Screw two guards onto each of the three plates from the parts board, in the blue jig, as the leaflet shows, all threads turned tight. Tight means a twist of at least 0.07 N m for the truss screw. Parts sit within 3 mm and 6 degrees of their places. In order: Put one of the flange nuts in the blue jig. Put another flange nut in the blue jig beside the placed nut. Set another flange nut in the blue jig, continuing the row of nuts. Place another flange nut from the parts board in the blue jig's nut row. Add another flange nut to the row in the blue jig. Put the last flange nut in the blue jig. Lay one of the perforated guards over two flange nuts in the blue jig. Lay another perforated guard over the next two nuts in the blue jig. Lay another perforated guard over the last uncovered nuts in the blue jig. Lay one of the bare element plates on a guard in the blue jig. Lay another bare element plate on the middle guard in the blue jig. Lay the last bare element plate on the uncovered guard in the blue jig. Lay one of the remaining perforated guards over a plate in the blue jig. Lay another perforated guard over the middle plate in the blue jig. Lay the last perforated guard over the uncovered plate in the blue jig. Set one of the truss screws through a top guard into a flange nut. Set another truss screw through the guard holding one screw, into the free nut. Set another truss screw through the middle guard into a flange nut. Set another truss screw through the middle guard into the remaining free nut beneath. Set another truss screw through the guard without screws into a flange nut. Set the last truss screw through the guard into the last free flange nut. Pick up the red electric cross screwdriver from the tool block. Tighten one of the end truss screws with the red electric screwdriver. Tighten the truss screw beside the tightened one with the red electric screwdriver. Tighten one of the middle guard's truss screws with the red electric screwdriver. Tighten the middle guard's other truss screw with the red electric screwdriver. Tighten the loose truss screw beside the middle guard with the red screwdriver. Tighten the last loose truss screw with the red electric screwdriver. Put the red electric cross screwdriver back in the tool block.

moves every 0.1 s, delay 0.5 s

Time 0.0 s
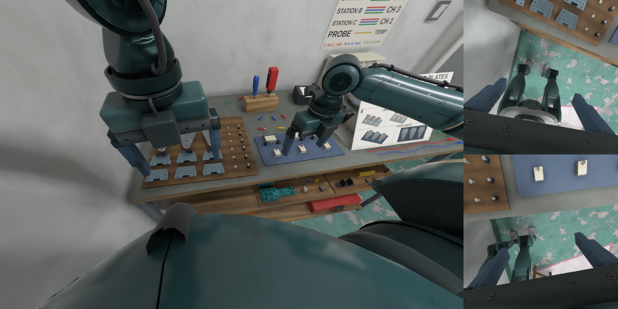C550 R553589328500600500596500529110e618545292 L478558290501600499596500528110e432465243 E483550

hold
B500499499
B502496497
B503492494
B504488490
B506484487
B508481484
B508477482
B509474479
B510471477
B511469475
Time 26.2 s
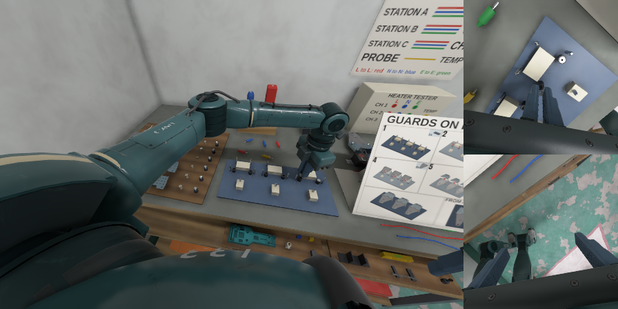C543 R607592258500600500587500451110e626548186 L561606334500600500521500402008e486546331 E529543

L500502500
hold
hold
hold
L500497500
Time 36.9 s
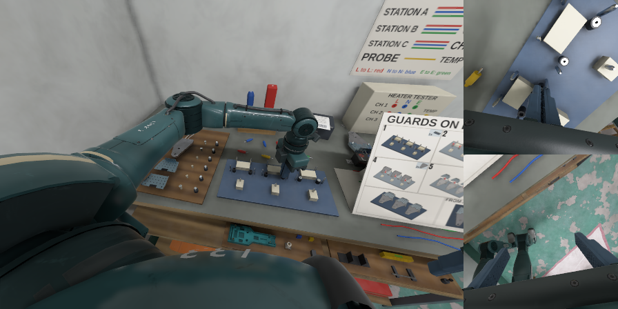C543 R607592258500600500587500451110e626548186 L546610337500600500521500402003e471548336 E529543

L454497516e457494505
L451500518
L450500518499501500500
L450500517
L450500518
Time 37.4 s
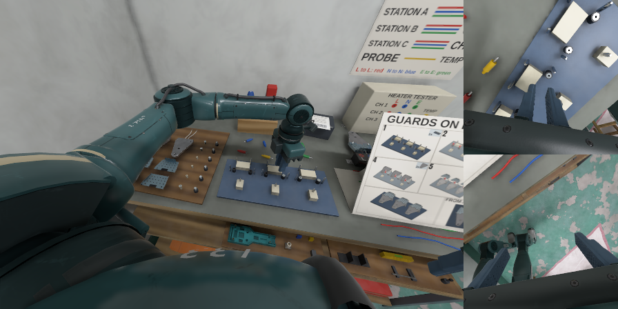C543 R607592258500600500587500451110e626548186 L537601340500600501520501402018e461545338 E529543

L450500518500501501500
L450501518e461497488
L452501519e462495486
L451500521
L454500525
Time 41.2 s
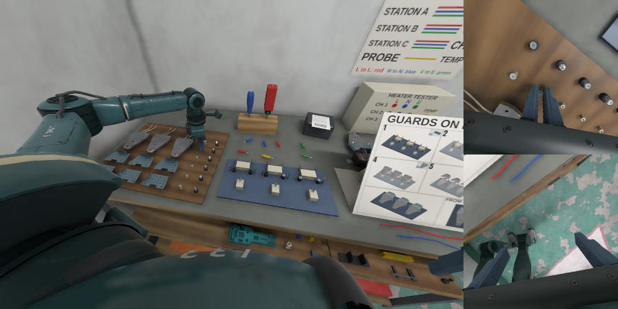C543 R607591258500600500587500451110e626548186 L468610375500600500517500401009e411545327 E529543

L540499469
L543500471499499500500
L545500475e528499514
L547500478e532499514
L548500480500500499500e535501513
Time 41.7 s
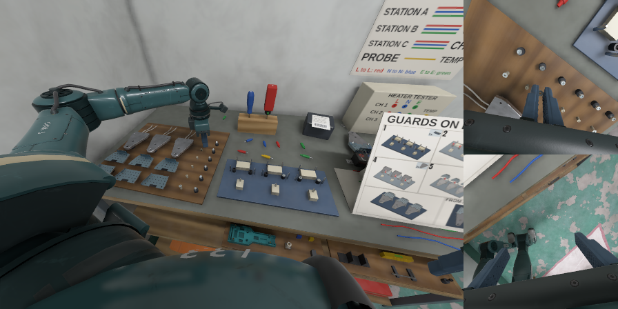C543 R607592258500600500587500451110e626548186 L478601366500600500517500402009e412543328 E529543

L547501481500499499500e539500512
L548500481
L548499482
L547500482500499500500
L543502483
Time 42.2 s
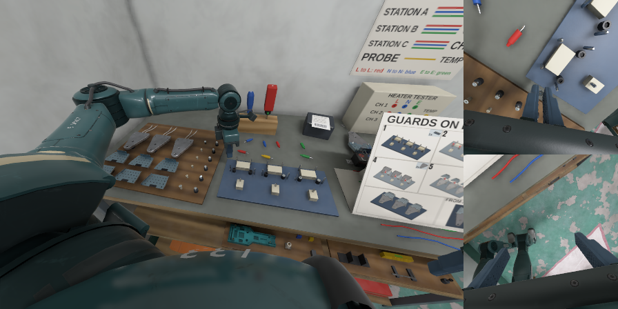C543 R607592258500600500587500451110e626548186 L502602352500600500518500402009e429543336 E529543

L530508488
L515514494
L505510498
hold
L500500500
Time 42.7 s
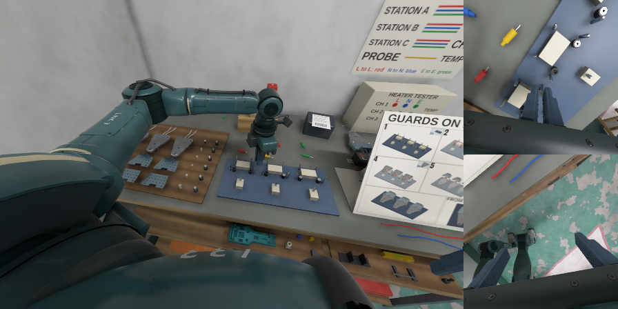C543 R607591258500600500587500451110e626547186 L528601342499600500520500402009e453543339 E529543

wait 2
L500501500
L500503500
L500508500
L500511500
L500509500
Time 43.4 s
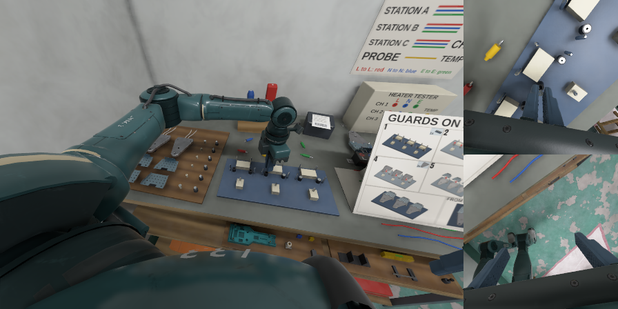C543 R607591258500600500587500451110e626547186 L532605340500600500520500402009e457545339 E529543

L500505500500500500510
L499502500500500500504
hold
L500497500
L500495500500500500494
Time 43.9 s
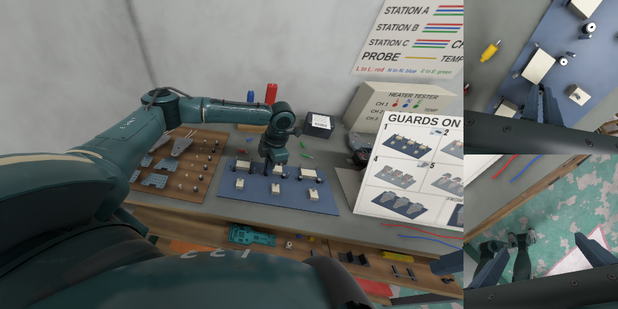C543 R607591258500600500587500451110e626547186 L532609340500600500520500402009e457547339 E529543

L500496500
hold
hold
hold
L500504500
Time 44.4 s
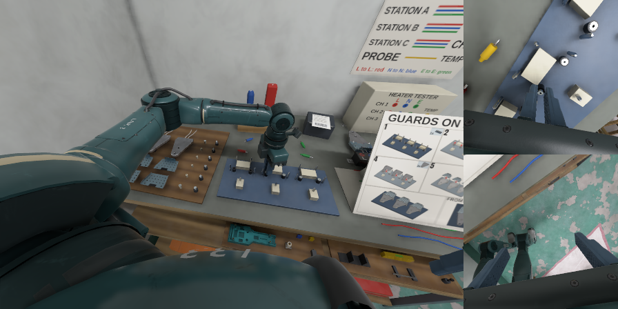C543 R607591258500600500587500451110e626547186 L532608340500600500520500402004e457547339 E529543

L500507500
L500505500
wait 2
L500490500
L499479499500500500514
L489478497
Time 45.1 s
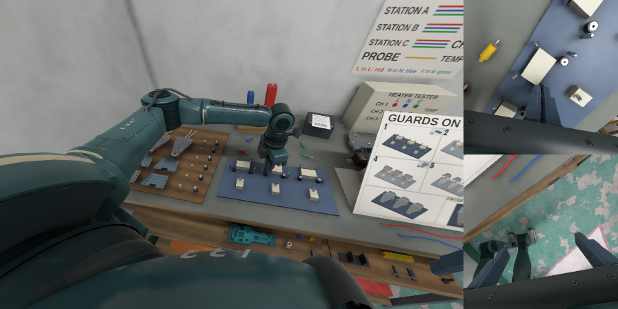C543 R607591258500600500587500451110e626547186 L532610340500600500520500402004e457548339 E529543

L477483495
L463490493
L452497491e452496496
L448500490499501500500e448496492
L447501490
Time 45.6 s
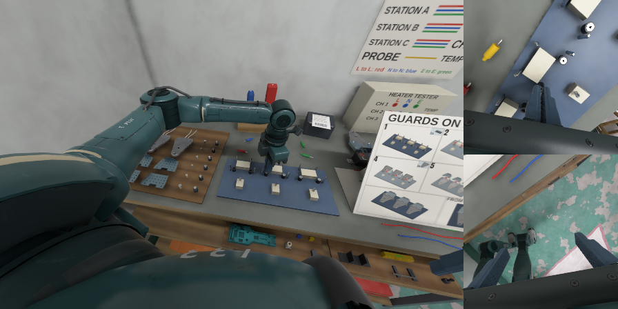C543 R607591258500600500587500451110e626547186 L531604339500600500520500402010e455545339 E529543

L447501490
L447500490500501500500
L447501490
L447501490
L447501490500501501500
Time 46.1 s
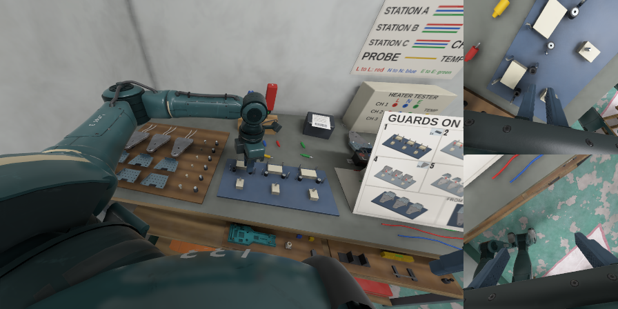C543 R607591258500600500587500451110e626547186 L508600335500600500519500402018e429543336 E529543

L448501490
L449503490
L455506492
L470513495499501501500
L486517498
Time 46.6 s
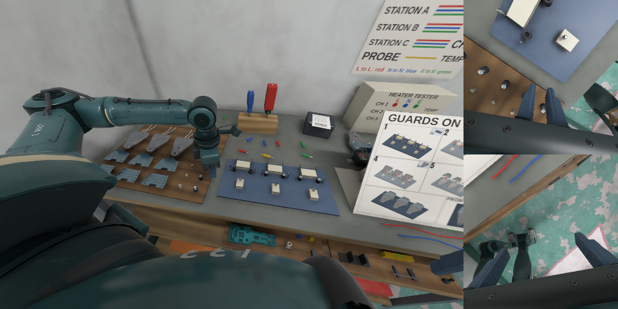C543 R607591258500600500587500451110e626547186 L478600330501600500518500402018e400543319 E529543

L496512499
hold
L500500500
hold
L500501501
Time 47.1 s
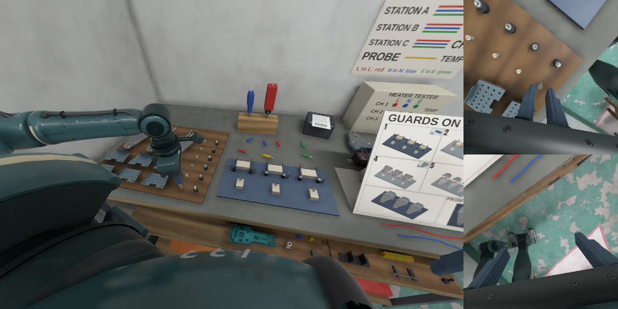C543 R607591258500600500587500451110e627547186 L456604326500600500517500401018e385541301 E529543

L500505500
L499509500
L499508500
L500505500
L500503500
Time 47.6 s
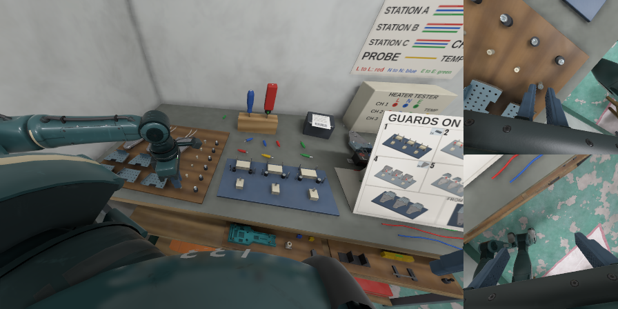C543 R607591258500600500587500451110e626547186 L456606326500600500517500401018e385541301 E529543

hold
hold
L500500500500500500490
hold
hold
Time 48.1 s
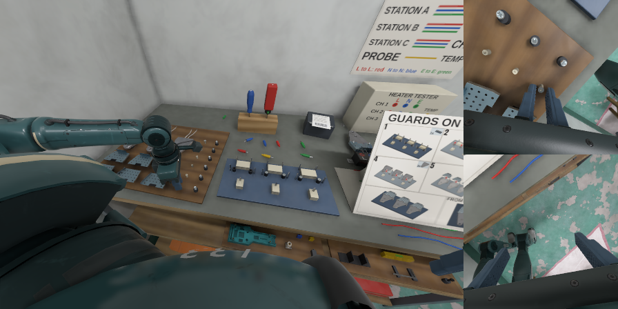C543 R607591258500600500587500451110e626547186 L455610326500600500517500401018e385541302 E529543

hold
hold
hold
L500494500
L501487500
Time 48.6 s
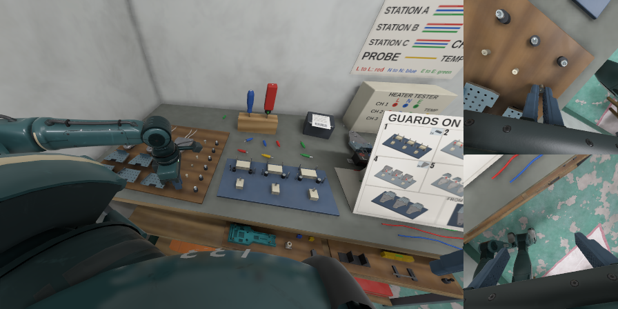C543 R607591258500600500587500451110e626547186 L455610326500600500517500401009e385541302 E529543

L507480502
L516476504
L532484508500499500500
L545494512e534502545
L550499514e542501546
L550500514500499500500
L550500514
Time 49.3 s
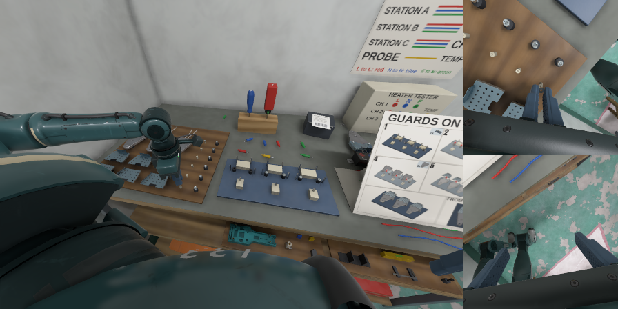C543 R607591258500600500587500451110e627547186 L461601327500600500517500401009e387541304 E529543

L550499514500499499500
L550500514
L550500514
L549501513501499500500e549499517
Re500500500 L545502513
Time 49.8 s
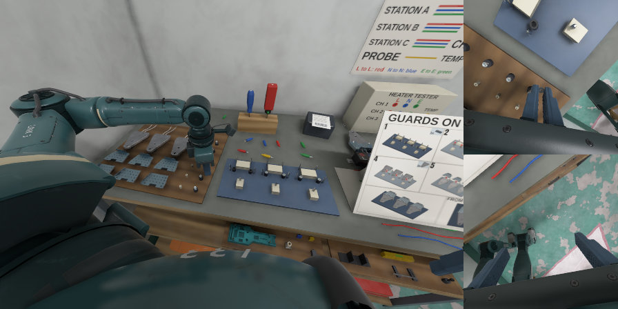C543 R607591258500600500587500451110e626547186 L485600334499600499518500402009e411543327 E529543

L531507509
L516514505500500499500
L505512502
hold
hold
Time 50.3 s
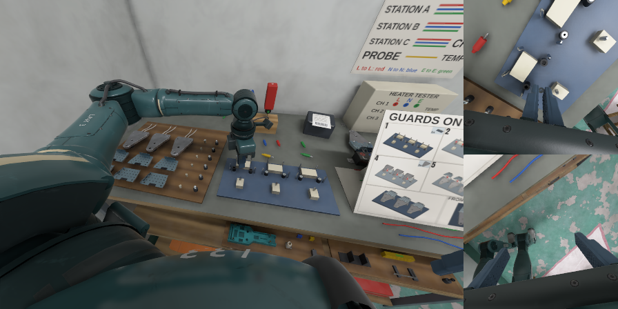C543 R607590258500600500587500451110e626547186 L512600341499600500520500402009e437542338 E529543

L499500500
hold
hold
L500502500
L499504500
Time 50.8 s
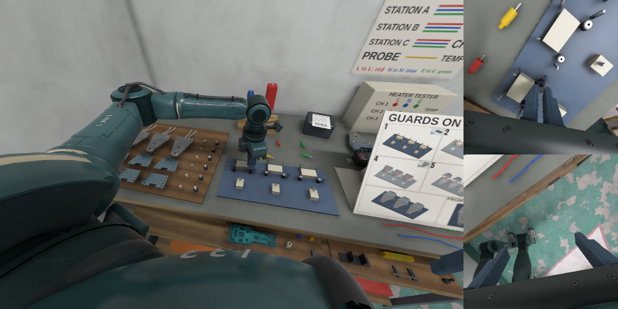C543 R607591258500600500587500451110e626547186 L517604342500600500520500402009e442544338 E529543

L499509500
L500512500
L500509501
L500504500500500500504
L500501500
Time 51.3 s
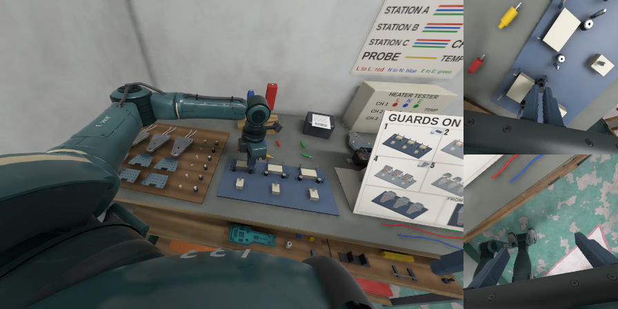C543 R607591258500600500587500451110e626547186 L516605342500600500520500402009e441545338 E529543

hold
hold
hold
L500497500
L500495500500500500494
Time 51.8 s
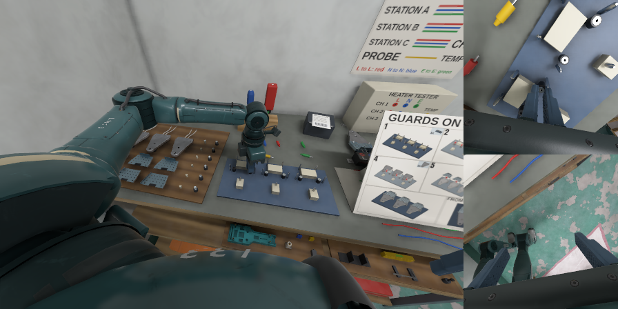C543 R607590258500600500587500451110e626547186 L516609342500600499520500402013e441546338 E529543

L500496500
hold
hold
hold
L500503500
L500507500
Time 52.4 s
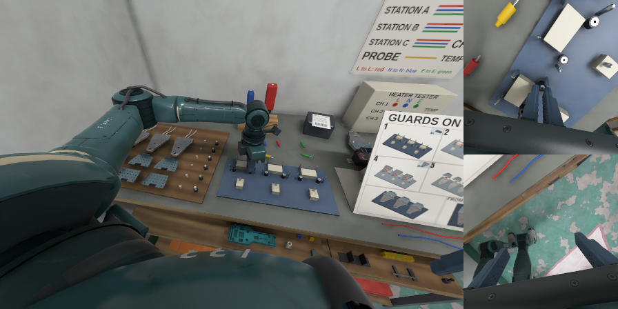C543 R607591258500600500587500451110e626547186 L516608342500600499520499402004e441546338 E529543

hold
hold
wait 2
L500490500
L499480501500500500514
L490478505
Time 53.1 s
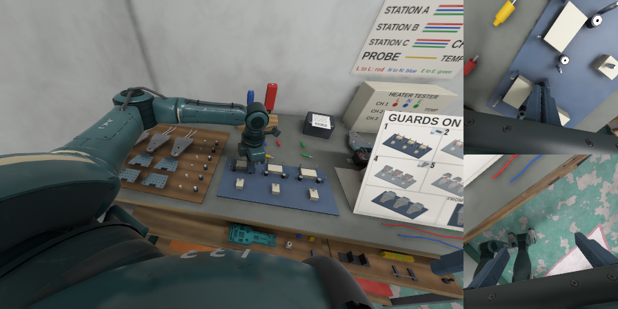C543 R607591258500600500587500451110e626547186 L516609342500600499520500402004e442547338 E529543

L478482511
L465490517
L456498523500501500500
L452501526
L454500527500501500500
L457500532e473496488
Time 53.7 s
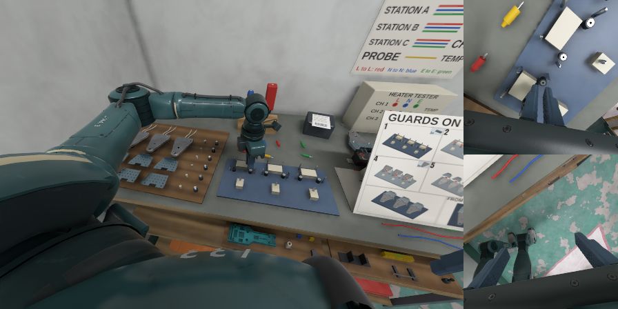C543 R607591258500600500587500451110e626547186 L513602344500600500520500402017e436543338 E529543

L461500537501501501500e482496491
L467500542e492498496
L471501545
L476502545500501500500
L481505541
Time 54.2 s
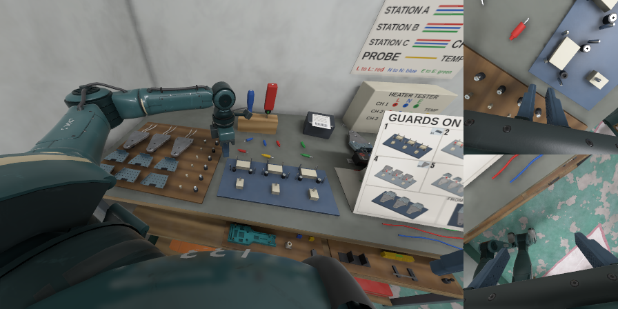C543 R607591258500600500587500451110e626547186 L489600358500600499518499402018e417543331 E529543

L488513527
L495518513
L499512505
hold
hold
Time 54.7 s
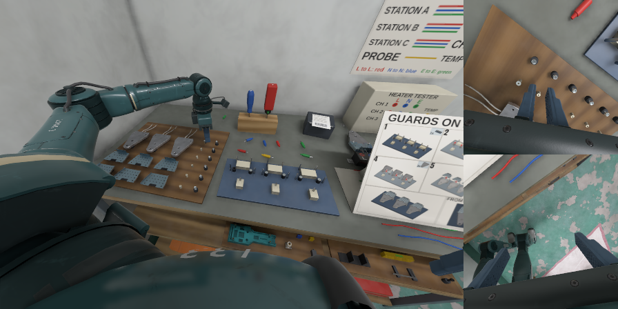C543 R607591258500600500587500451110e626547186 L473601382500600499517499401018e418543331 E529543

hold
hold
L501506500
L501510500
L501509500
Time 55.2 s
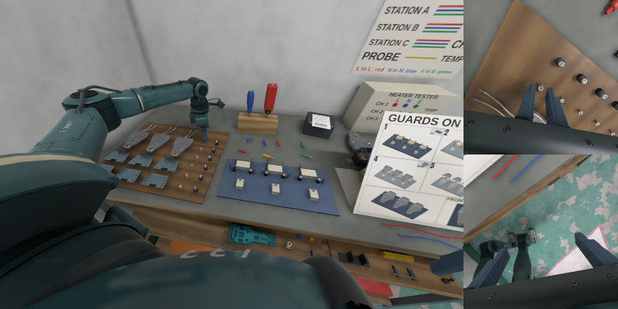C543 R607591258500600500587500451110e626547186 L471607387500600499517499401018e420545332 E529543

L500506500
hold
hold
L500500500500500500490
hold
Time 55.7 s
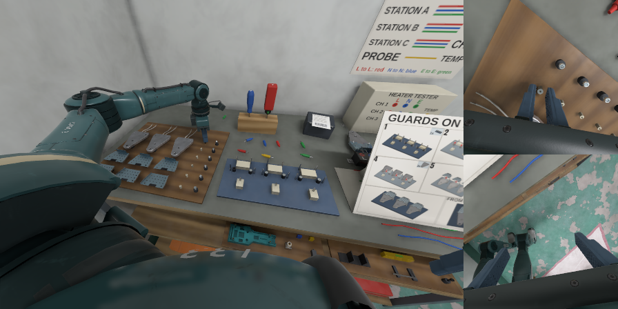C543 R607591258500600500587500451110e626547186 L471610387500600500517500401018e420546332 E529543

hold
hold
hold
hold
L500494500
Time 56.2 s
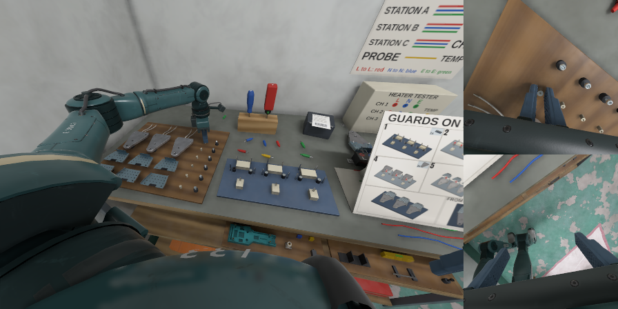C543 R607591258500600500587500451110e626547186 L471610387500600500517500401009e420547332 E529543

L500487499
L503479493
L508475485e494488498
L514483471
L520494458500499500500
L524500452
L527500453499498500500
